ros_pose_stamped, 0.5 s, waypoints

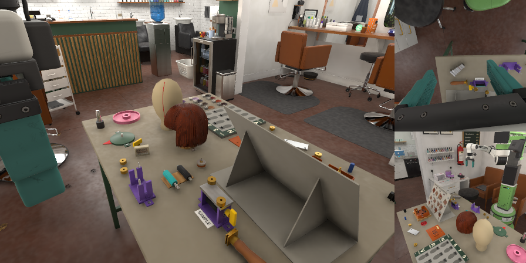R 394 -375 421, 0 0 -100, 0 100 0, 94. Base. Camera 389 -614 550, 59 64 -49, 74 -68 1
pose: {position: {x: 0.3935, y: -0.3750, z: 0.4215}, orientation: {x: 0.000, y: 1.000, z: 0.000, w: 0.000}}
gripper: {position: 0.0940}
base: {forward: 0.0000, left: 0.0000, turn_left: 0.000}

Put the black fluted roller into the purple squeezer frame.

pose: {position: {x: 0.4776, y: -0.3553, z: 0.3779}, orientation: {x: -0.100, y: 0.995, z: 0.001, w: -0.001}}
gripper: {position: 0.0540}
